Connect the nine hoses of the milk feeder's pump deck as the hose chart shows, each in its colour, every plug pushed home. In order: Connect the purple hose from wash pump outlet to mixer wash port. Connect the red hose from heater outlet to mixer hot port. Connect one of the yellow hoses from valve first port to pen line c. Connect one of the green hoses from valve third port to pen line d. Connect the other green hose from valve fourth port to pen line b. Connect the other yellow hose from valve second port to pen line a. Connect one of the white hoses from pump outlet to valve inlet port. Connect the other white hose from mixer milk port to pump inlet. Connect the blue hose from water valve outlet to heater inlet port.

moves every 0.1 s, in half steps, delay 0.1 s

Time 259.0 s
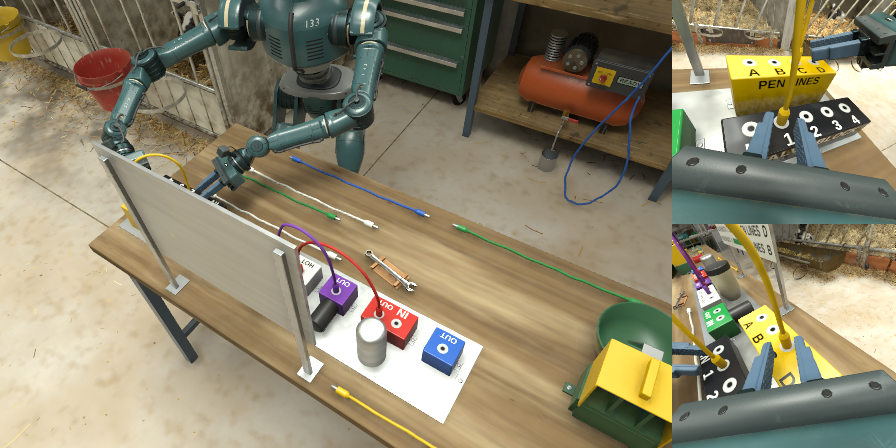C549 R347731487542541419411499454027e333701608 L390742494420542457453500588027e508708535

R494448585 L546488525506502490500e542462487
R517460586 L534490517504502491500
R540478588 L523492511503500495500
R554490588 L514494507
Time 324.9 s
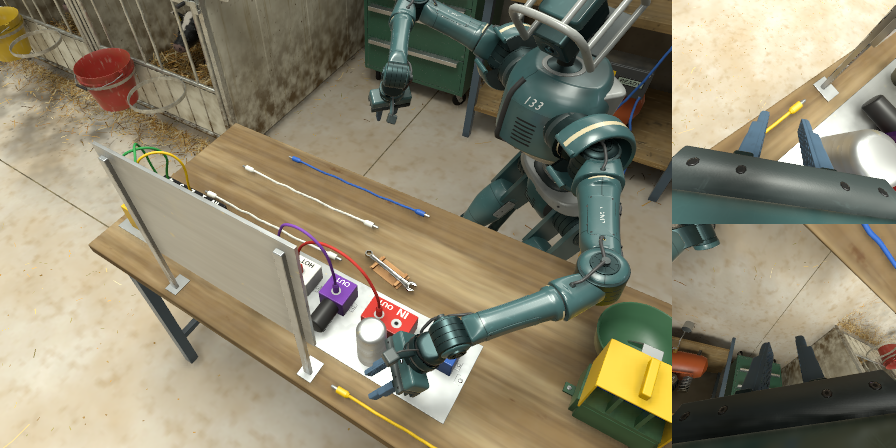C549 R522724549492591541402499481030e543663598 L500742346434574491486500599038e606691378

L482516494
hold
L500502502
hold
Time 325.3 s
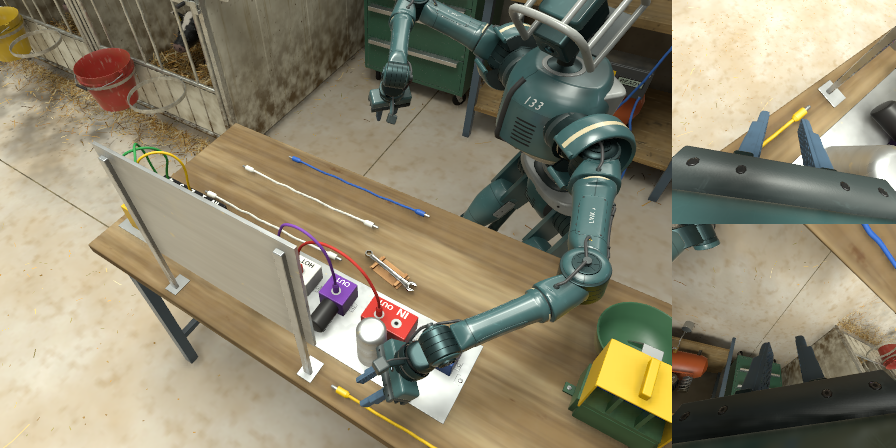C549 R522724549492591541402499481030e543663598 L498744346434574490486500599038e602692380

hold
hold
L500520500500500500496
L500540498
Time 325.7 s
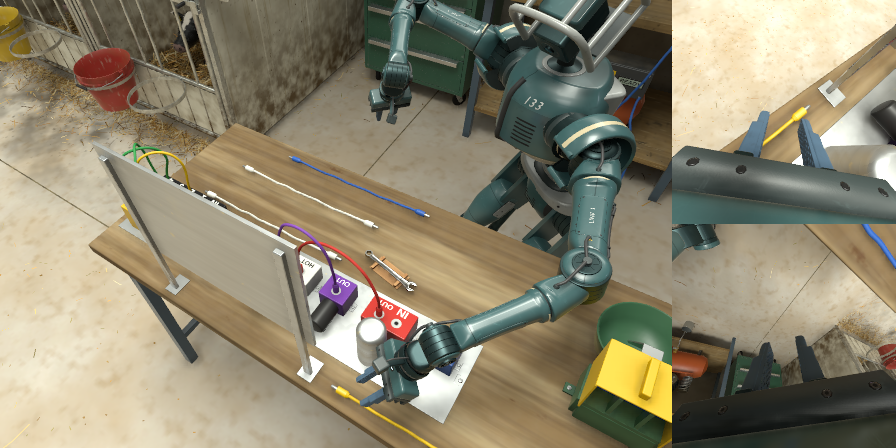C549 R522724549492591541402499481030e543663598 L498745346434574490486500599034e602693380

L498552498
L498554498
L500548498
L500542498
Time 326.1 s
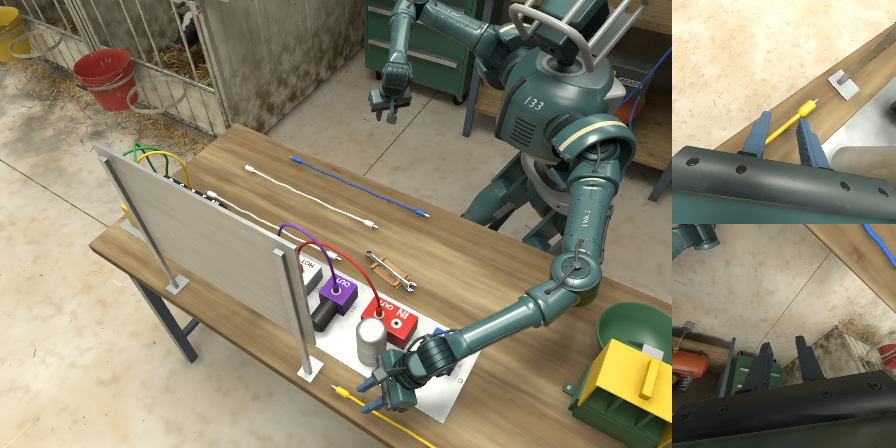C549 R522724549492591541402500481030e543663598 L497757345434574490486500599034e600698381

L500534500
L500528500
L500516500
hold
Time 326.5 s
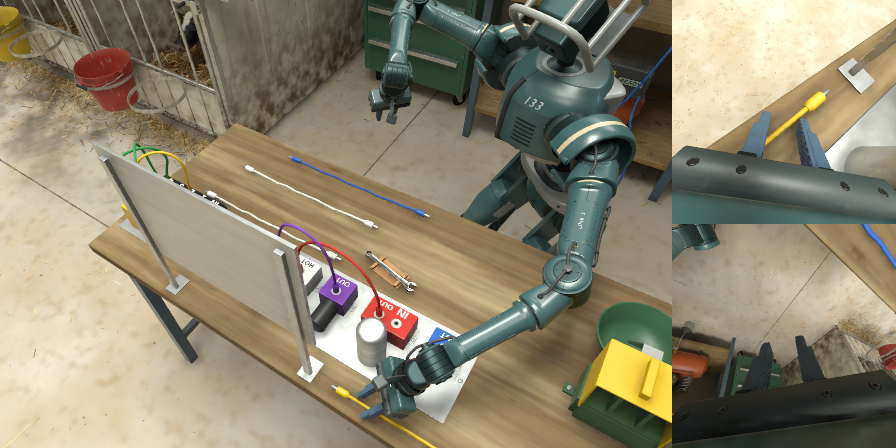C549 R522724549492591541402500481030e543663598 L497763345434574490486500599034e598701383

L500502500
hold
L500502500502500500466
hold
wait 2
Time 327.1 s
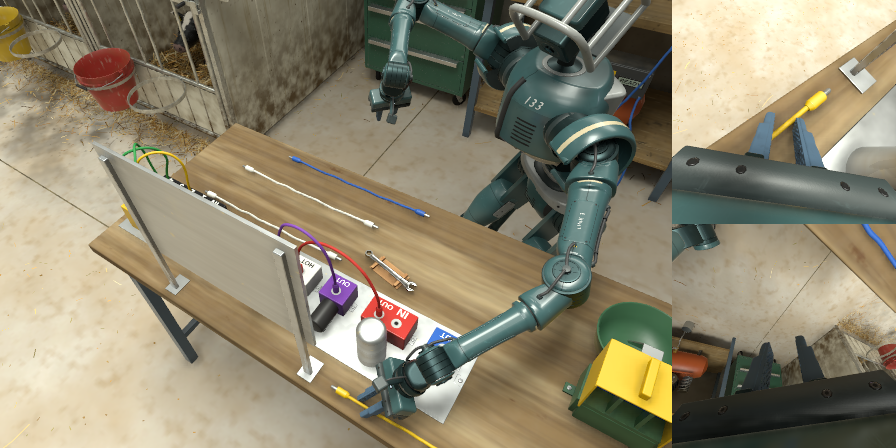C549 R522724549492591541402499481030e543663598 L497763345434574490485500599016e598701383

hold
hold
hold
hold
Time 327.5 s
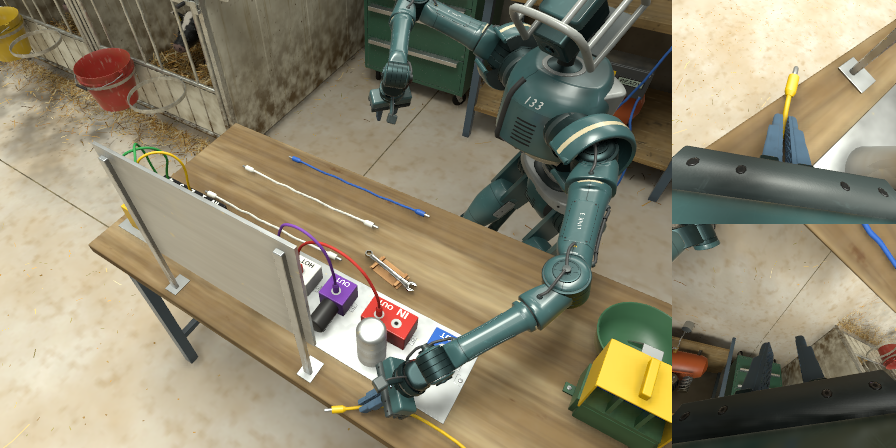C549 R522724549492591541402499481030e543663598 L497763345434574491486500599006e598701383

L507478505500506500500
L516456507500514500500
L524438507498516500500
L529432512500518500500
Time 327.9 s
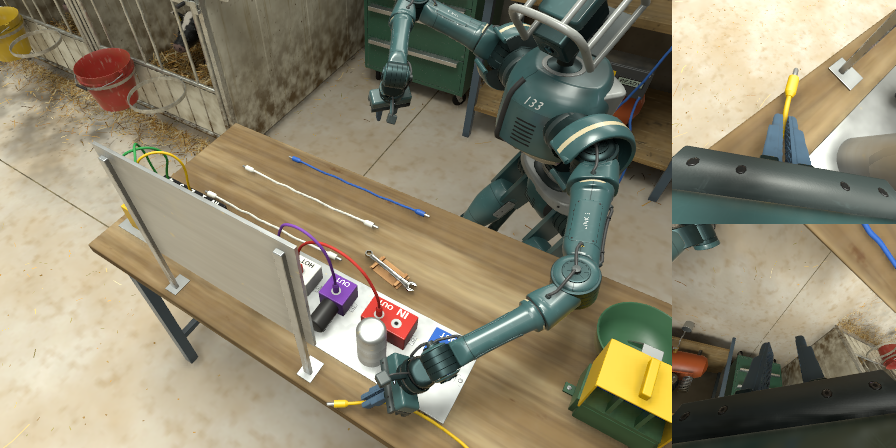C549 R522724549492591541402500481030e543663598 L500757346434574495492500600006e601699381

L539428518500522500500
L548428522500526502500
L557426526500528502500
L560428532502530500500
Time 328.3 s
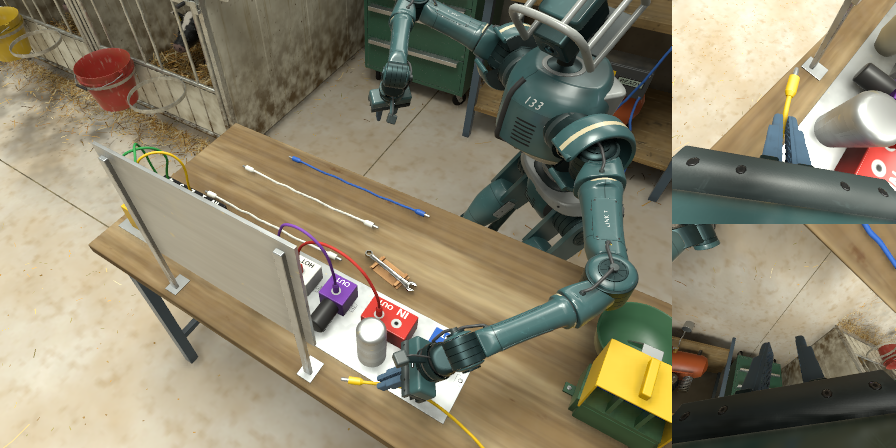C549 R522724549492591541402500481030e543663598 L509741350433574506509501600006e613693377

L565438543502532498500
L567450553500534500500
L567466563500536500500
L565484572502536500500
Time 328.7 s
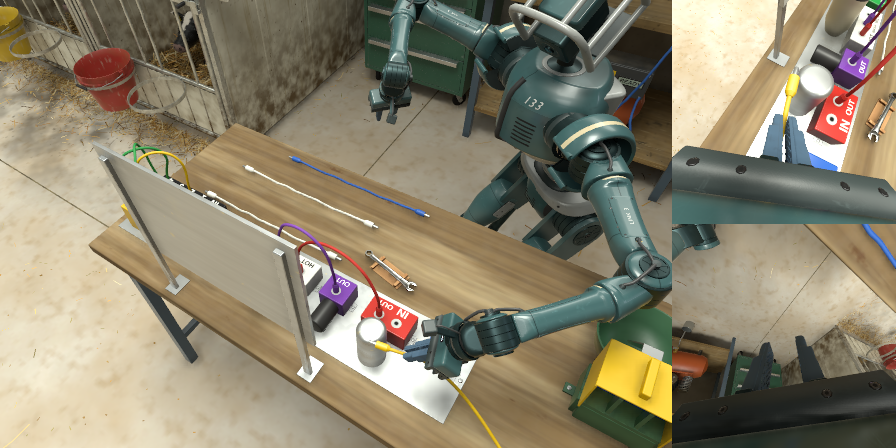C549 R522724549492591541402500481030e543663598 L525728363437574524536501593006e630689374

L563498580502536500500
L564506586502536500500
L560512589502536500500
L557518592502536500500
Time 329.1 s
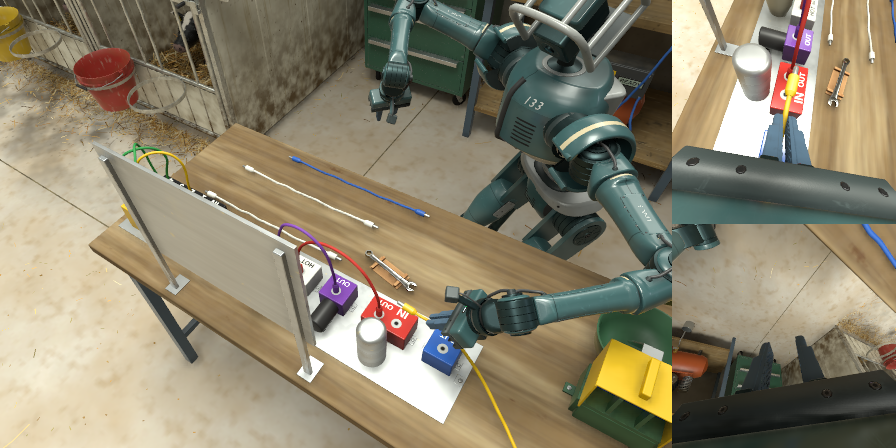C549 R522724549492591541402500481030e543663598 L538728381446574539559501580006e641687375

L552522595502534500500
L547526594502532498500
L545528595500532498500
L543528593500530500500
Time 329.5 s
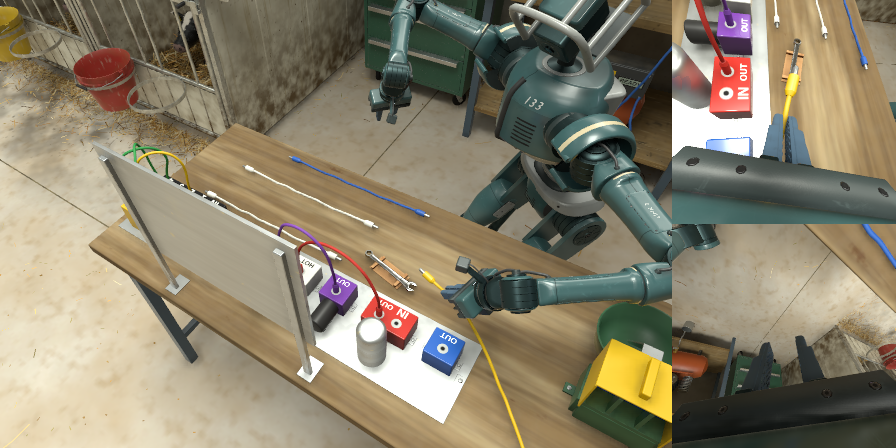C549 R522724549492591541402500481030e543663598 L548734402458575551578500563006e646686376

L539530592502526500500
L534534591502524500500
L527538588500520500500
L525540585500518500500
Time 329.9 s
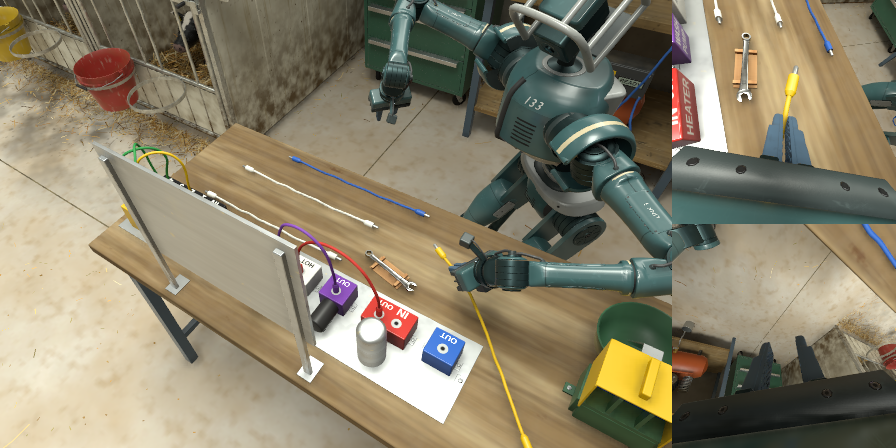C549 R522724549492591541402500481030e543663598 L555740420467574558587500549006e646686376

L522540581502514500500
L518540580502512500500
L515540579500512500500
L513538571500510500500
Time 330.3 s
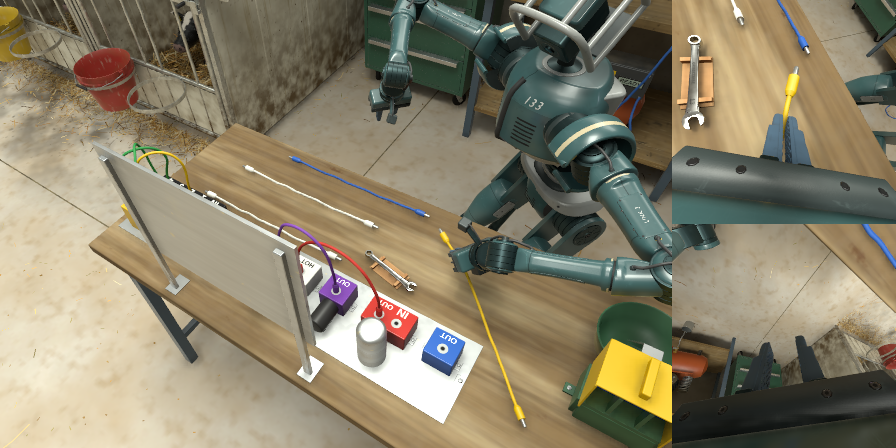C549 R522724549492591541402500481030e543663598 L559749438474574562592500540005e641689375

L511534559500508500500e460514496
L506530548500506500500e459510499
L501526543500506502500e463512500
L501526541
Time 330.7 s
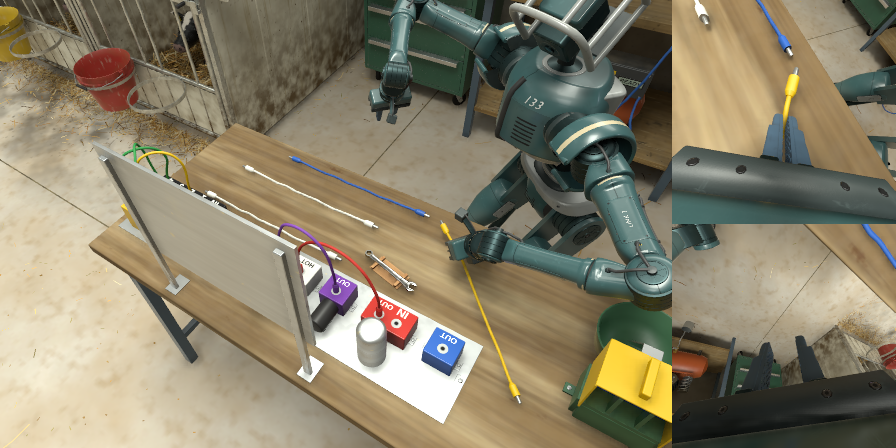C549 R522725549492591541402500481030e543663598 L560758452477574563594500533005e630693375

L502526536500504500500
L501520531500504500500
L500512516
hold
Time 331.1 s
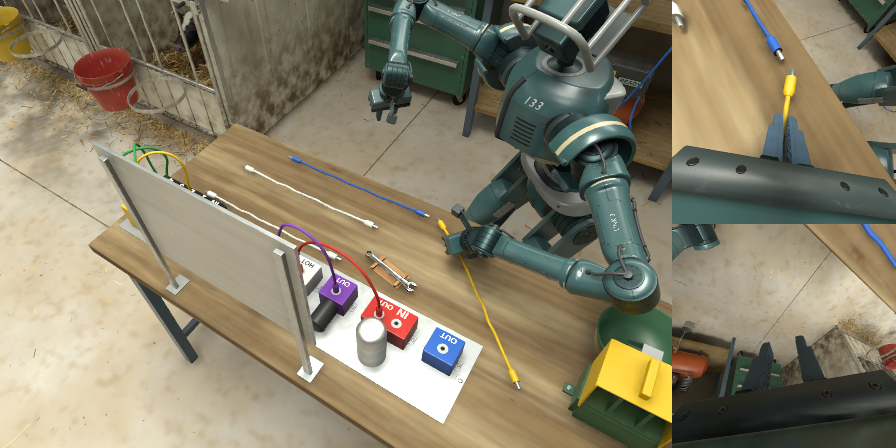C549 R522724549492591541402500481030e543663598 L560762459479574564595500531005e623696375

hold
hold
L500500500
hold
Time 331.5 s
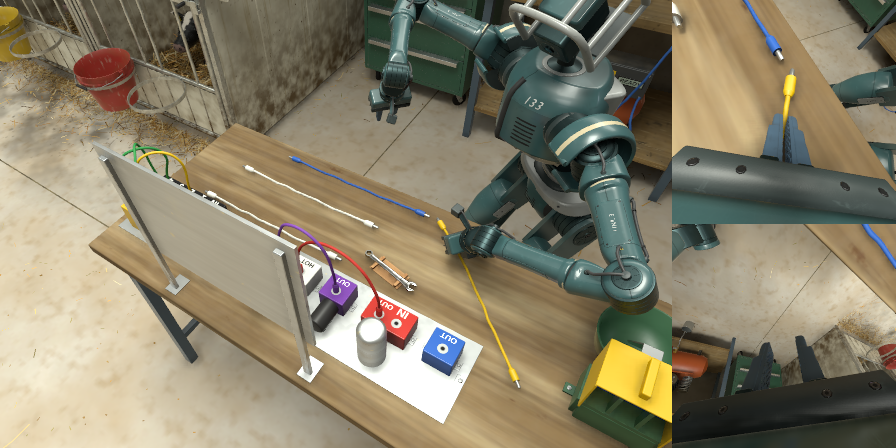C549 R522724549492591541402500481030e543663598 L560762458479574564595500531005e623696375

L500500500500500500519
hold
hold
hold
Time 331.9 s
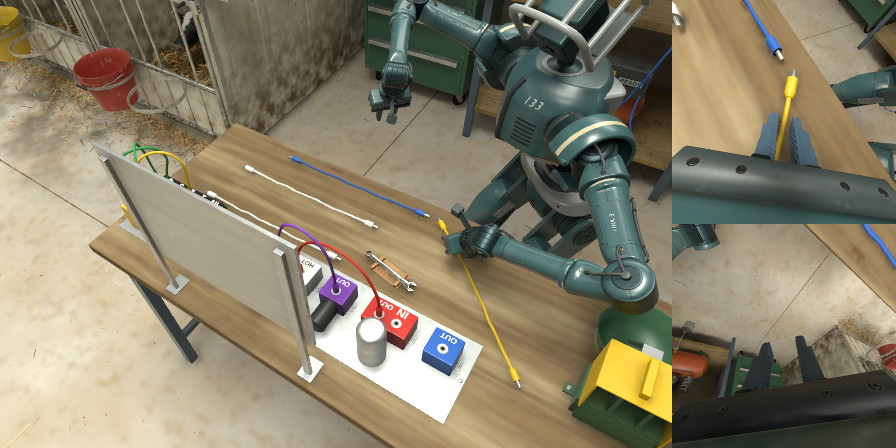C549 R522724549492591541402500481030e543663598 L560762458479574564595500531025e623696375

L500496500
L502476500
R502500498 L500456498498502500506
R512504489500504500500e499486486 L489446488492506502500
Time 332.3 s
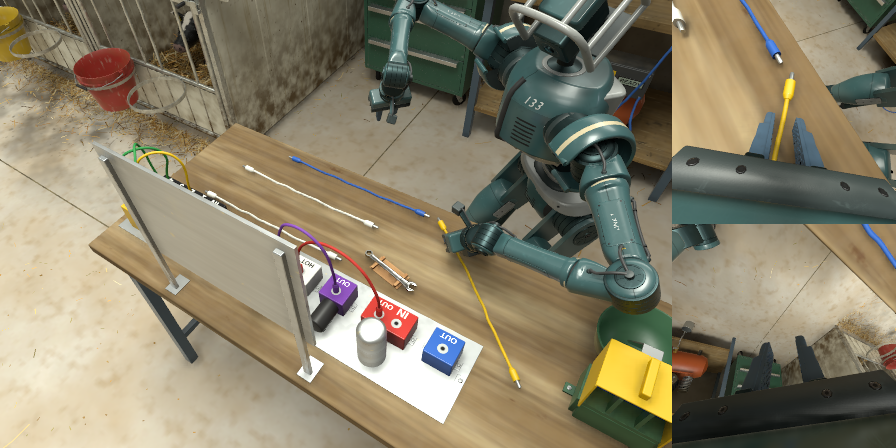C549 R522724549492591541402500481030e543663598 L560759458479574564595500531025e624695375

R524510476500508500500e496478474 L481450478484510501500
R535512466500512500500e490484465 L474470465476516503500
R542516458500516500500e485494460 L467490460472520504500
R544518456500516500500 L464498459473520506500
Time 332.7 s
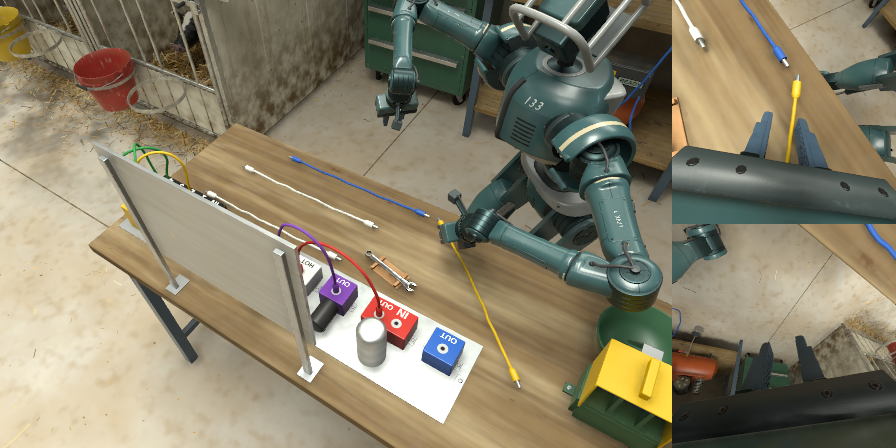C549 R530727542495591542400499490030e541660591 L555750451484583553598506519030e621692375

R544518456500516500500 L464498457473520506500
R546516457500516500500 L463498455470520504500
R544516458500516498500 L464498457470520504500
R544516458498516498500 L464496457470520504500
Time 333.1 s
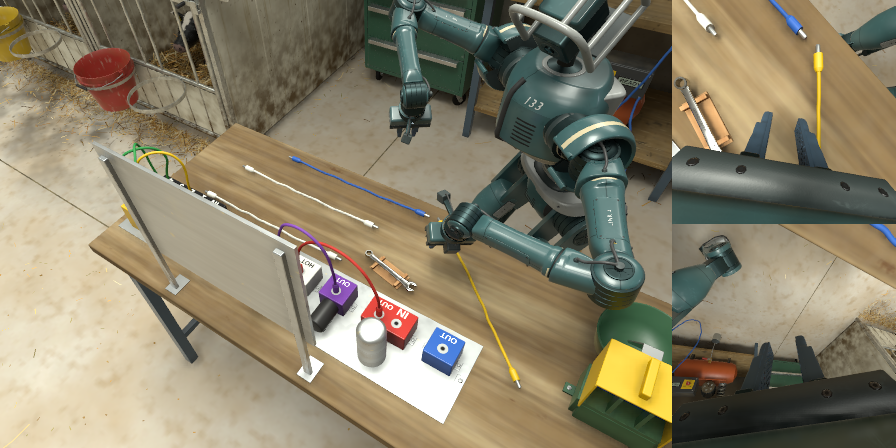C549 R539731532501591543400500502030e538661581 L547749442488593536599512502030e613691376

R545516455498516500500 L463496455471518506500
R545516455500516500500 L463496455471518506500
R545518455500518500500 L463496455470520504500e467484509
R544518456500518500500 L462496457470520504500
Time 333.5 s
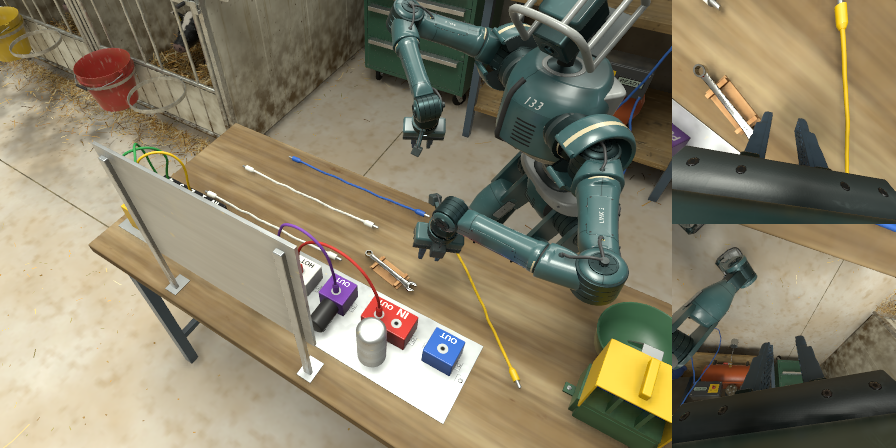C549 R549734523506591542401499515030e536662570 L540748432489598516598514485030e606689378

R544516456500516498500 L462496457471520506500
R544516456498516498500e499504449 L464496457471520506500
R545518455500516500500 L462494455470520504500
R546516457500516500500 L462492457470520504500
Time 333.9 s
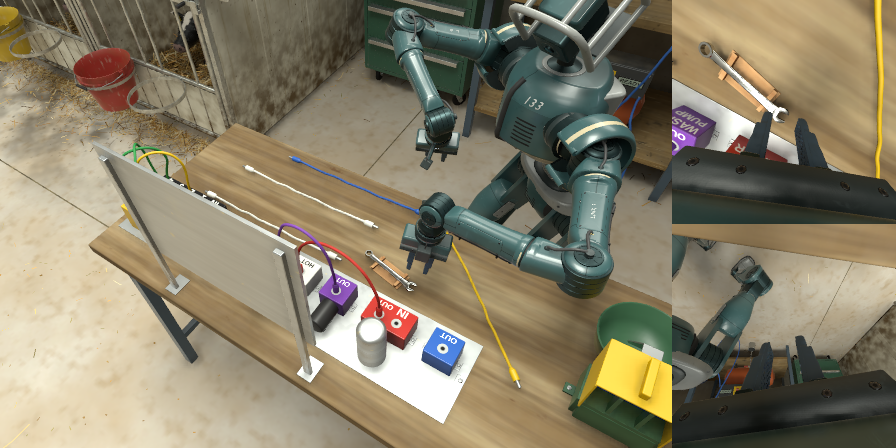C549 R558738514511591541403500526030e535663561 L532747423486599498594513469030e601688380

R544516458498516500500 L462494457470518504500
R544516456498516500500 L462492457473518506500
R544516456500516498500 L462492457473520506500
R540516458500514498500 L464494459473518506500
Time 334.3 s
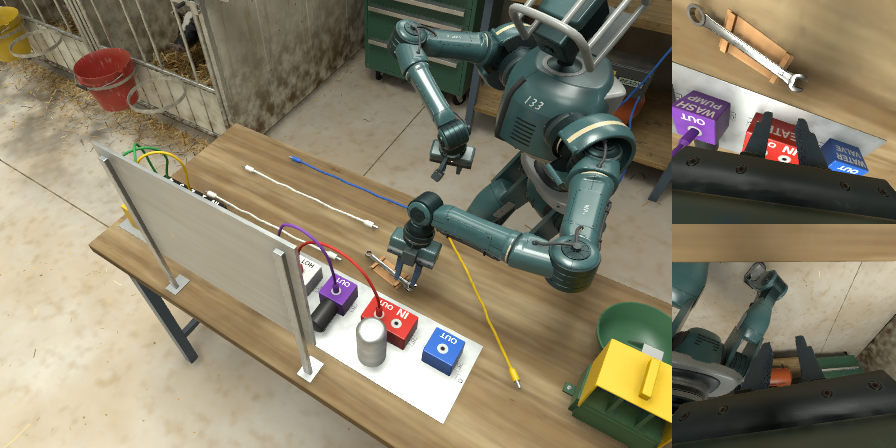C549 R569742503516591539408500539030e536666548 L523745412481595477587506451030e595686383

R535514464500512500500 L468494466476516503500
R527510474500510500500 L476494475482512502500
R520506481498508500500 L484496481488508503500
R510504490 L490498492495506503500
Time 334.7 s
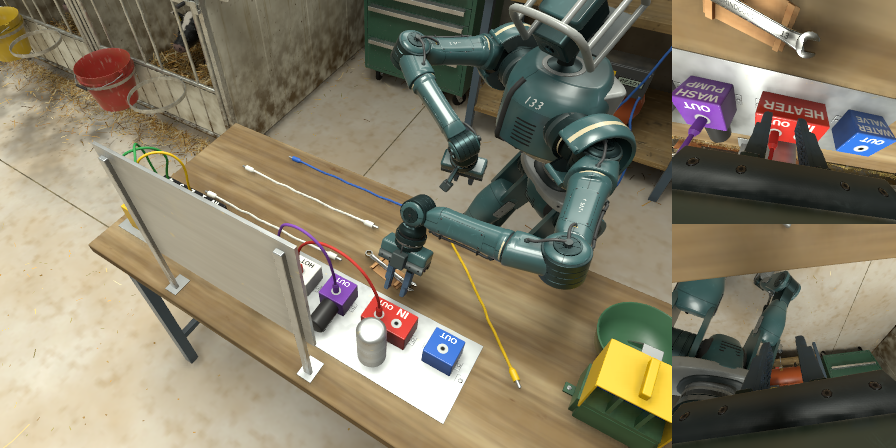C549 R575744498519590538411500545030e537668541 L518745407477591466582500443030e593685384

R503502497500500500500
L500500500500500500500
hold
hold
hold
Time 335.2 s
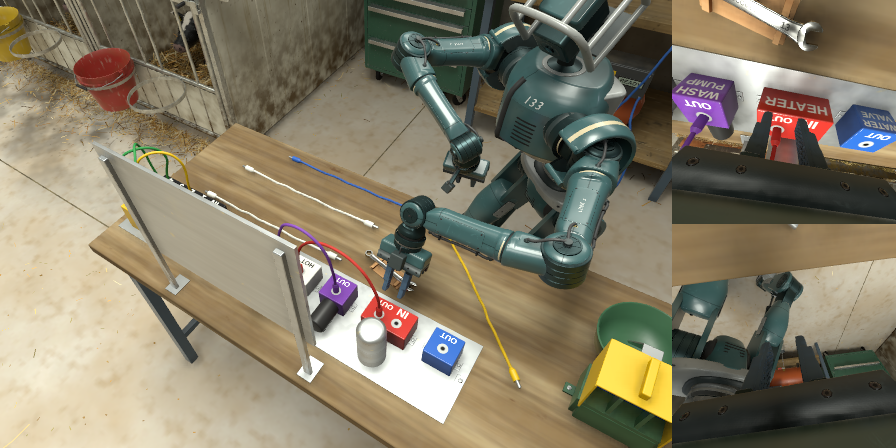C549 R576744497519591538411500546030e537668540 L517744406475591465581500442030e593685384

L500500502
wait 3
B501499503
B503497510
B507494521
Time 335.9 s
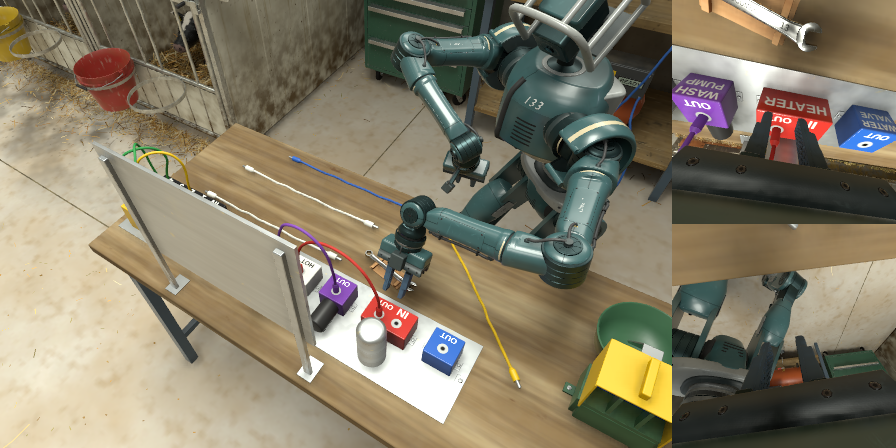C549 R575744496519591538411500545030e536668539 L518744405476591465582500443030e594685384

B510491533
B513488544
B517485553
B520483561
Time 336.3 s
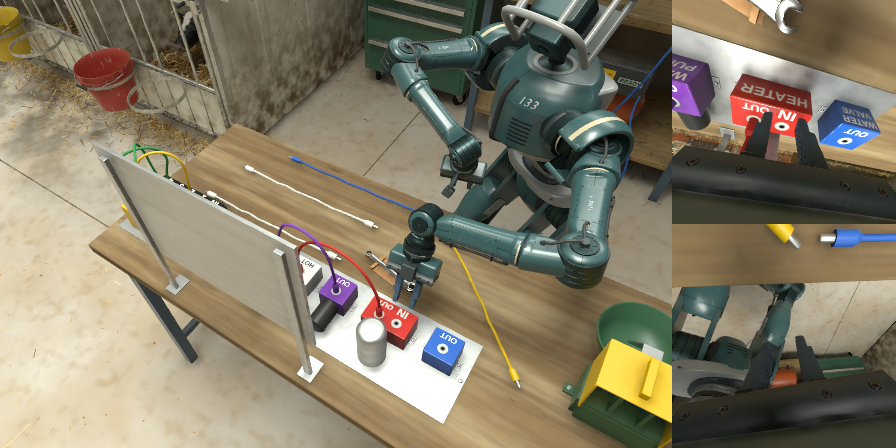C549 R571744493514591540406500533030e527668531 L526744395480591462589500454030e604685384

B521482567
B522481572
B524480576
B525479577
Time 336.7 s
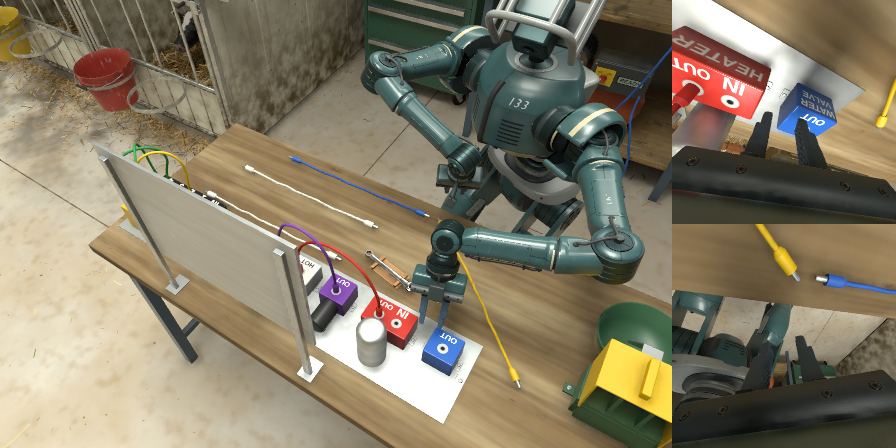C549 R566744487506591542401500515030e517668519 L540744383488591459596500471030e616685386

B525479577
B524480575
B522482571
B520483565
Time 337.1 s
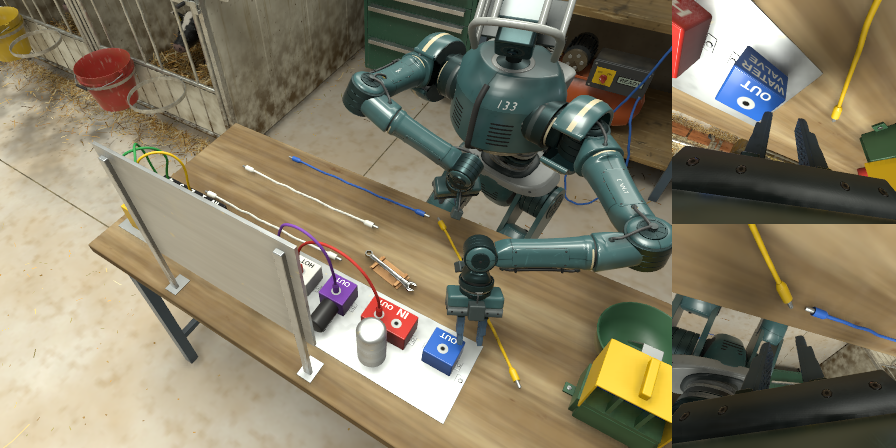C549 R560744478495591542401500489030e504668493 L561744370499591458600500497030e637685393

B518484559
B516486551
B513489541
B510492530
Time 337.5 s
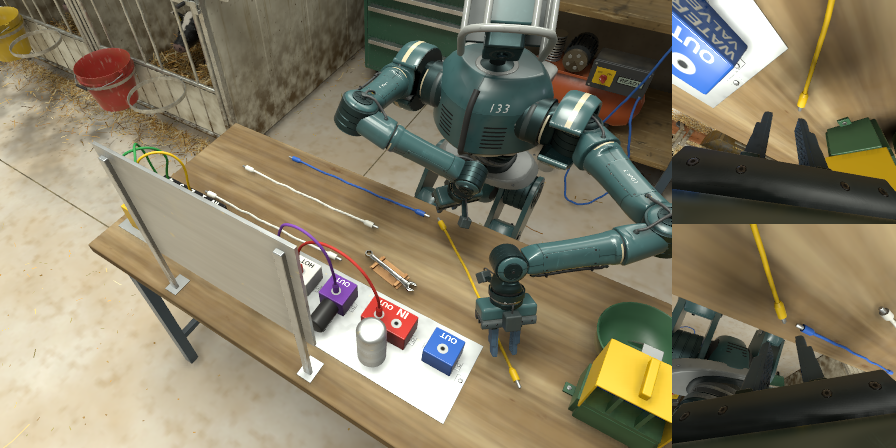C549 R558744472489591541403500475030e500668480 L575744365505591458599500511030e645685399

B506495519
B502498508
hold
hold
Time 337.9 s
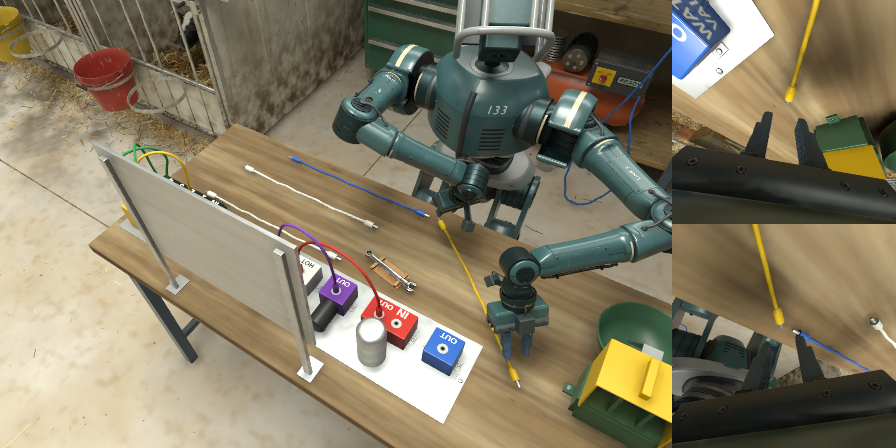C549 R557744470487591540405500470030e499668473 L580744364507591458599500516030e649685402

hold
hold
R501520504 L503520495500498500500
R502540508500502500500 L507540492500496500500
R502552508500504500500 L508554490500496500500
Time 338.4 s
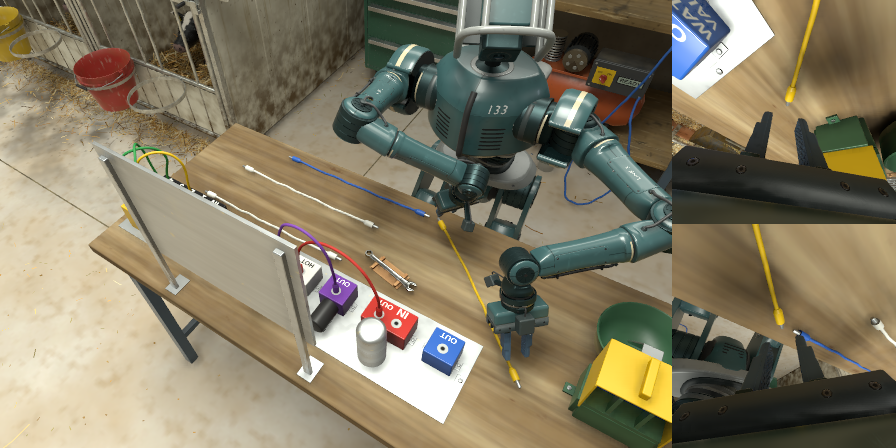C549 R557747470487591540405500470030e500671473 L580747364507591458598500517030e649687402

R500556508 L508556488500496500500
R499550506 L507552492
R500542502 L503542497
R500536500500502500500 L500534500
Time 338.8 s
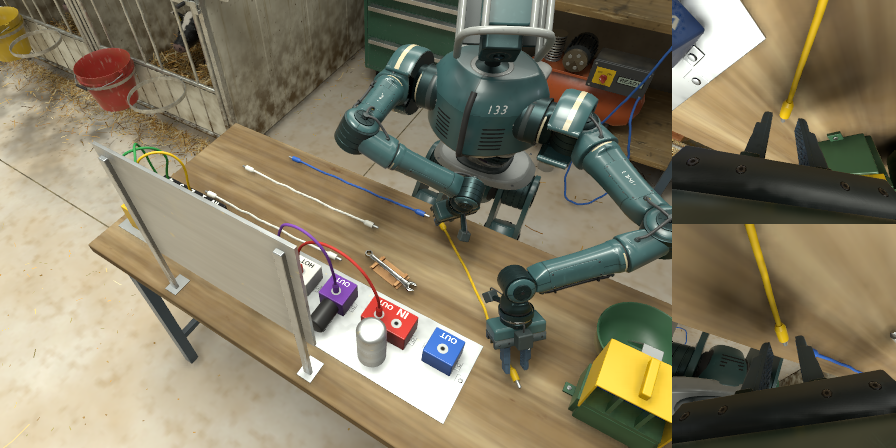C549 R557758472488591541404500472030e501677471 L582759362509591459598500520030e648691402

R500530500 L500530500
R500518500 L500518500
hold
R500502500
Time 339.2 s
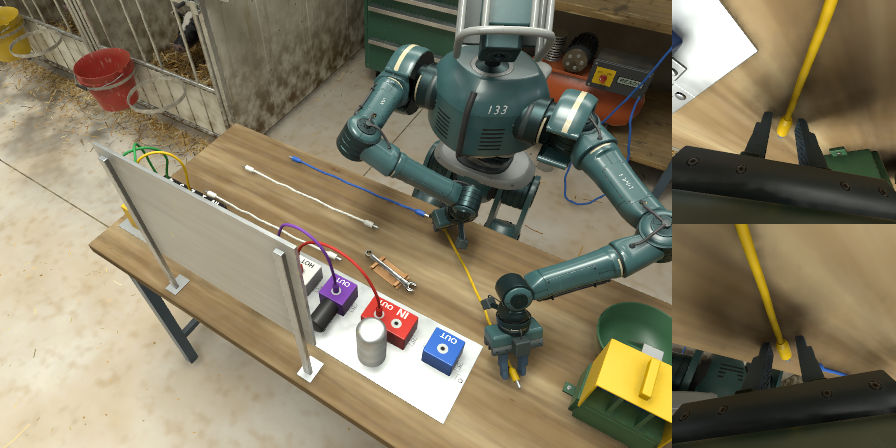C549 R557763472488590541404500473030e501679470 L582764362509591458598500520030e647693402

L500502500
R500502500500500500470 L500502500500500500470
hold
hold
hold
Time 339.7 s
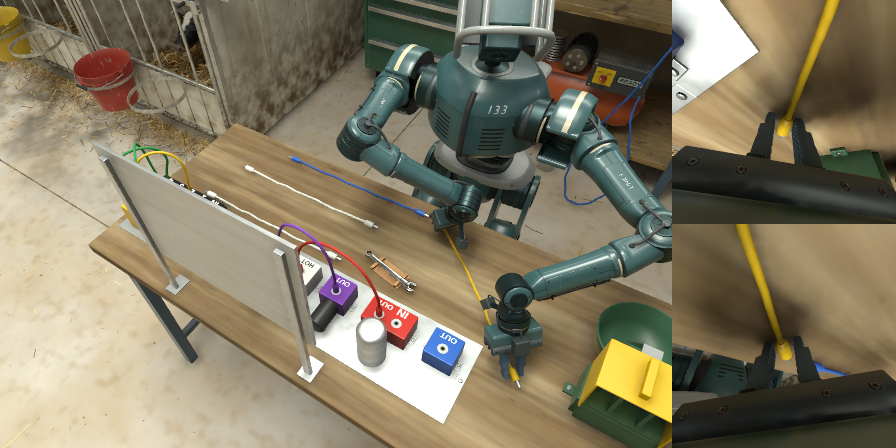C549 R558763472488591541404500473016e501679470 L582764362508590458598500519016e647693402

hold
hold
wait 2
R498488498490500502500 L500488500507498503500
R496472499483500506500 L500472502514498507500
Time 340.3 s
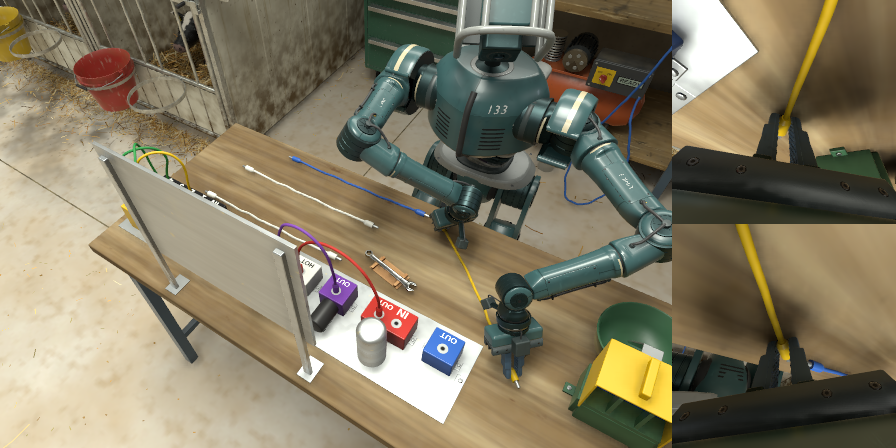C549 R557763472488591540404500473014e501678471 L582764362508591459598500520014e648693402

R495456497475500508500 L499452504519498510500
R490448494469500509500 L499444504523496511500
R480444492467500509500 L495440507527494512500
R471444490467498509500 L494442510528492514500
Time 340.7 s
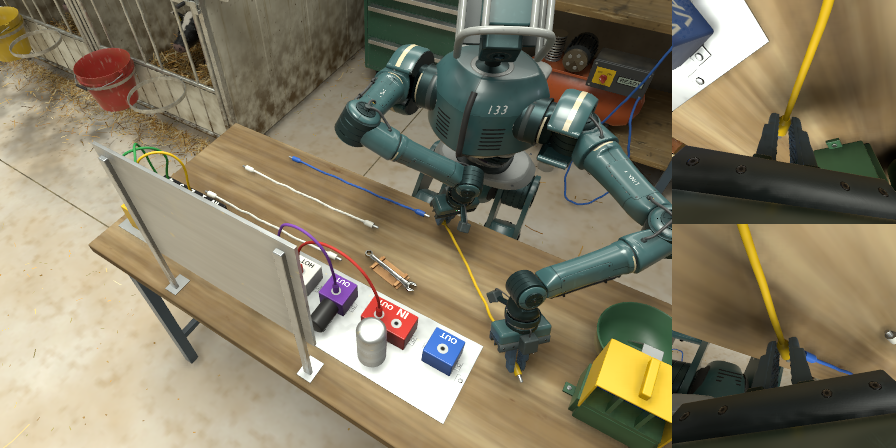C549 R556753471483596521404488474014e500664474 L582753363501596474597505523014e651689402

R456446485467496509500 L493444514526486515500
R443446482465494510500 L489446517526482515500
R436450479467492509500 L488450519526480515500
R433456476469490507500 L486454521524480515500
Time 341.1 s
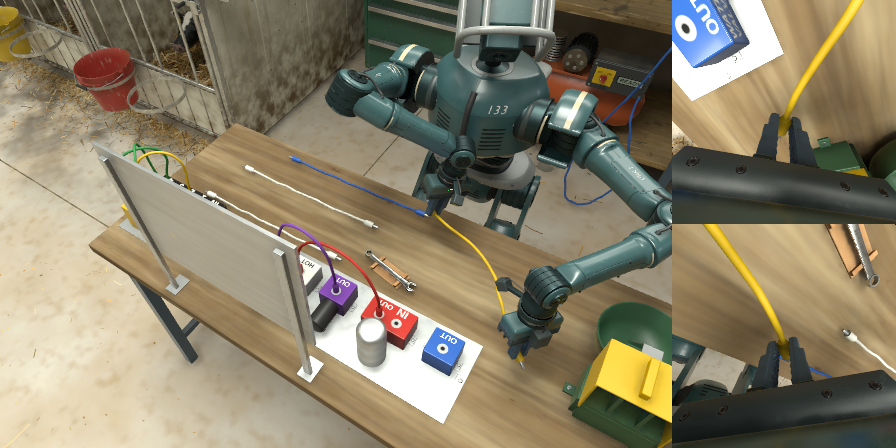C549 R547743468477597498406477475014e495653482 L580742365492599490594510533014e652687403

R429460475468490505500 L485456524522478516500
R427462473470492504500e445472577 L483460524522476516500
R426464471472492502500e444484582 L481464527522476516500e507490503
R428466469471492500500e441498585 L478468529520474516500
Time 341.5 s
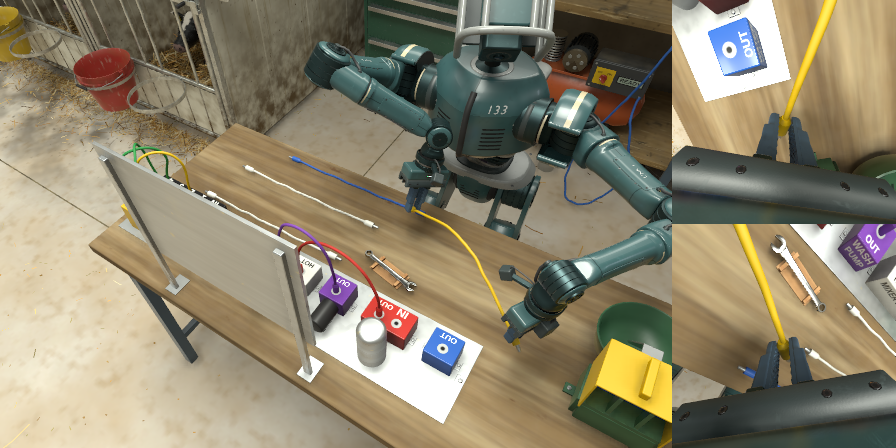C549 R530733461474592470409467476014e481645502 L576731371479597507584515553014e653685403

R429470466471492498500e441510587 L474470532520474516500
R429474466473492498500 L472472533518474517500
R431476466473492498500 L470474533518474517500
R435478465474492495500 L468476534516474519500
